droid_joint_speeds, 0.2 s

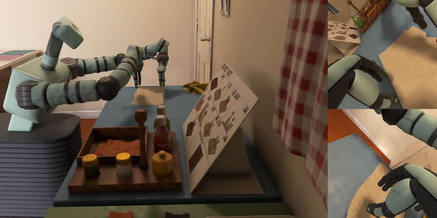R joints 116 31 -58 83 121 -84 15, 553 121 64, 0 0 -100, 6 100 0, 38, tips 13 14 104, 18 65 105, 4 64 105. L joints 104 53 -45 65 141 -107 -14, 680 144 63, 0 0 -100, -6 100 0, 38, tips 13 -14 104, 18 -64 105, 3 -65 105. Torso joints 45. Base. Camera 702 -1281 482, -1 93 -37, 100 0 -2

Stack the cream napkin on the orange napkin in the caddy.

[-0.02, -0.02, 0.03, 0.01, 0.02, -0.01, -0.09, 0.53, 0.000, 0.000, 0.000, 0.000, 0.000, 0.000, 0.000, 0.000, 0.000, 0.04, -0.05, -0.01, -0.09, 0.07, -0.09, -0.06, 0.53, 0.000, 0.000, 0.000, 0.000, 0.000, 0.000, 0.000, 0.000, 0.000, 0.000, 0.000, 0.000, 0.00]
